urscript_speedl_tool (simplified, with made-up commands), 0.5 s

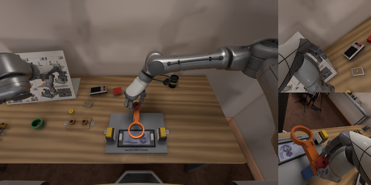R -13 521 331, 2 100 0, -82 1 -57, 28, tips 15 27 134, 26 70 135, 7 71 135, -11 44 63. L -389 465 411, 0 100 0, -1 0 -100, 73, tips 11 -7 134, 25 -96 136, 7 -95 135, -11 -43 71. Base. Head 0 52. Camera 678, 0 79 62, 100 0 0

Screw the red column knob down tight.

right: speedl(in_tool([0.000, 0.003, 0.000, 0.00, 0.00, 1.83]), a=5)
right: rq_move(223)
right: set_thumb([-0.002, -0.001, 0.000])
right: set_index([0.000, 0.000, 0.000])
right: set_middle([0.000, 0.000, 0.000])
right: set_ring([0.000, 0.005, -0.004])
left: speedl(in_tool([0.000, -0.001, 0.000, 0.00, 0.00, 0.00]), a=5)
left: rq_move(76)
left: set_thumb([0.000, 0.000, 0.000])
left: set_index([0.000, 0.000, 0.000])
left: set_middle([0.000, 0.000, 0.000])
left: set_ring([0.000, 0.000, 0.000])
set_base([0.000, 0.000, 0.000])
set_head([0.00, 0.00])
